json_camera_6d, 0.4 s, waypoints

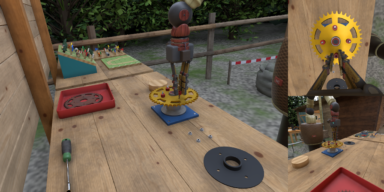R 142 -26 766, 7 91 42, 93 -21 31, 16. Base. Camera 435, -8 -91 -41
{"arm": {"position": [0.142, -0.026, 0.766], "rotation": [-0.373, -0.364, 0.853, 0.925, -0.212, 0.314], "gripper": 0.016}, "base": [0.000, 0.000, 0.000]}

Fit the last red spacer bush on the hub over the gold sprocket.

{"arm": {"position": [0.143, -0.017, 0.769], "rotation": [-0.373, -0.365, 0.853, 0.925, -0.210, 0.315], "gripper": 0.012}, "base": [0.000, 0.000, 0.000]}
